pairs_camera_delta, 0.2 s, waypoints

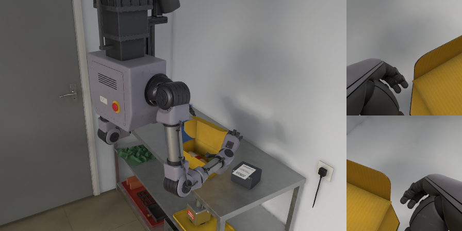R 301 133 1636, 32 4 95, 31 -95 -7, 62, tips 16 8 124, 24 85 126, 5 86 125, -14 86 122, -36 86 110. L 97 25 1858, 73 52 44, -60 80 5, 62, tips 16 -8 124, 24 -86 126, 5 -86 125, -14 -86 122, -36 -86 109. Base. Camera 1876, 2 -90 -43

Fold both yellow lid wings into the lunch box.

R: position x=-1 y=+0 z=+2 rotation rx=+4.7 ry=-10.1 rz=+12.0 thumb thumb_x=+1 thumb_y=+0 thumb_z=+0 index index_x=+0 index_y=+0 index_z=+0 middle middle_x=+0 middle_y=+0 middle_z=+0 ring ring_x=+0 ring_y=+0 ring_z=+0 little little_x=+0 little_y=+0 little_z=+0 | L: position x=+0 y=+3 z=-2 rotation rx=-13.2 ry=+0.9 rz=-2.0 grip=-1 thumb thumb_x=+1 thumb_y=-1 thumb_z=+0 index index_x=+0 index_y=+0 index_z=+0 middle middle_x=+0 middle_y=+0 middle_z=+0 ring ring_x=+0 ring_y=+0 ring_z=+0 little little_x=+1 little_y=+0 little_z=+0 | base forward=+0 left=+0 turn_left=+0.0
